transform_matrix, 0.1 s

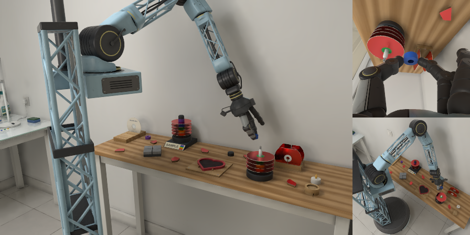R 689 -151 974, 31 -29 -90, 74 67 4, 31, tips 0 -29 176, 30 108 170, 0 25 178, -30 111 168. Camera -195 -1181 1403, 42 87 -25, 90 -44 -3
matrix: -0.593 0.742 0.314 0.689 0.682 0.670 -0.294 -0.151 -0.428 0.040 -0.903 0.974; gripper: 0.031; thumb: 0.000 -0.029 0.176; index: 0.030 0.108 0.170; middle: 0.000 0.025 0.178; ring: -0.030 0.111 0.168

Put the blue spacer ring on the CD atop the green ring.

matrix: -0.683 0.640 0.353 0.671 0.591 0.768 -0.248 -0.196 -0.430 0.040 -0.902 0.994; gripper: 0.016; thumb: 0.000 -0.023 0.174; index: 0.030 0.102 0.173; middle: 0.000 0.014 0.175; ring: -0.030 0.104 0.172
